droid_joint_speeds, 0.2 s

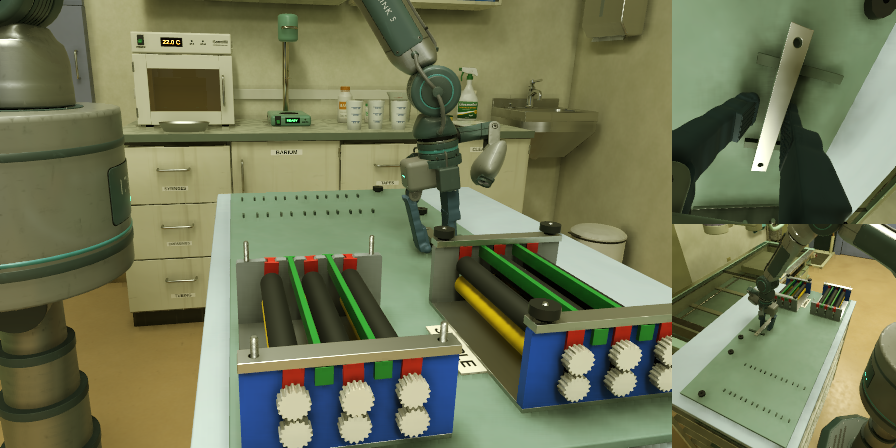R joints 13 63 83 3 25 80, 681 -149 24, 16 -2 -99, 98 -10 16, 29. Torso joints 283. Base. Camera 296 -905 296, 24 93 -28, 97 -25 1

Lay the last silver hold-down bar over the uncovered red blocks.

[0.00, 0.00, -0.01, 0.00, 0.01, 0.00, 1.00, 0.000, 0.000, 0.000, 0.00]
